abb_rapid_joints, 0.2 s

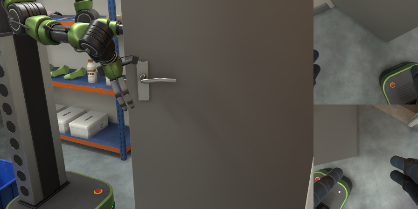R joints 12 28 61 42 -108 44, 639 -232 998, 24 21 -95, 56 -82 -4, 68, tips 0 -42 146, 12 43 147, -12 43 147. L joints 18 1 86 40 -103 38, 489 246 916, 34 -15 -93, -49 -87 -4, 126, tips 0 75 145, 12 -74 147, -12 -74 147. Torso joints 816. Camera 1183 -1033 1342, -45 82 -35, 88 47 -3
T_ROB_R: MoveAbsJ [12.1,28.4,61.5,42.2,-108.3,44.0], vmax, fine, tool0;
T_ROB_R: g_MoveTo 68.0;
T_ROB_R: Set_thumb [0.0,-42.0,145.6];
T_ROB_R: Set_index [11.5,43.1,146.8];
T_ROB_R: Set_middle [-11.5,43.1,146.8];
T_ROB_L: MoveAbsJ [18.3,1.1,85.8,39.9,-102.8,37.6], vmax, fine, tool0;
T_ROB_L: g_MoveTo 126.1;
T_ROB_L: Set_thumb [0.0,75.2,145.4];
T_ROB_L: Set_index [11.5,-74.1,146.5];
T_ROB_L: Set_middle [-11.5,-74.1,146.5];
Set_torso [816.1];

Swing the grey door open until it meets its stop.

T_ROB_R: MoveAbsJ [14.1,27.5,67.1,51.8,-108.4,49.3], vmax, fine, tool0;
T_ROB_R: g_MoveTo 75.6;
T_ROB_R: Set_thumb [0.0,-47.1,146.0];
T_ROB_R: Set_index [11.5,46.1,146.9];
T_ROB_R: Set_middle [-11.5,46.1,146.9];
T_ROB_L: MoveAbsJ [27.7,-9.3,93.8,45.7,-101.8,34.7], vmax, fine, tool0;
